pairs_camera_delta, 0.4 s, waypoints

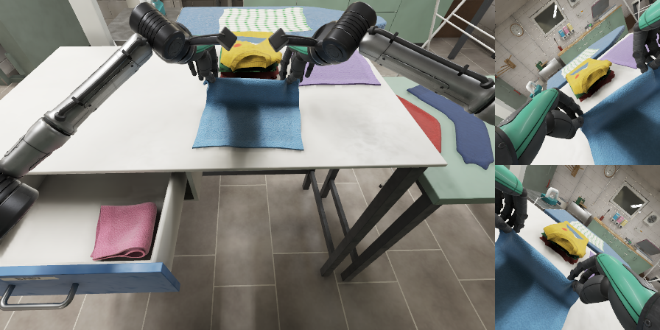R 103 -206 573, -10 44 89, -14 -89 42, 0, tips 16 47 121, 30 55 125, 3 58 126, -12 50 122, -27 52 109. L -88 -211 576, 10 43 90, -13 90 -42, 0, tips 17 -46 121, 21 -61 127, 4 -55 125, -13 -50 121, -27 -52 109. Base. Head 0 42. Camera 1283, 0 -65 -76

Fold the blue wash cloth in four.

R: position x=+0 y=+20 z=-23 rotation rx=+8.1 ry=-1.5 rz=+0.1 thumb thumb_x=+4 thumb_y=+27 thumb_z=-16 index index_x=-10 index_y=-17 index_z=-9 middle middle_x=+2 middle_y=-13 middle_z=-6 ring ring_x=+0 ring_y=+0 ring_z=+0 little little_x=+0 little_y=+0 little_z=+0 | L: position x=-4 y=+19 z=-23 rotation rx=+7.8 ry=+1.1 rz=-0.2 thumb thumb_x=+3 thumb_y=-28 thumb_z=-16 index index_x=-1 index_y=+26 index_z=-11 middle middle_x=+1 middle_y=+8 middle_z=-5 ring ring_x=+0 ring_y=+0 ring_z=+0 little little_x=+0 little_y=-1 little_z=+0
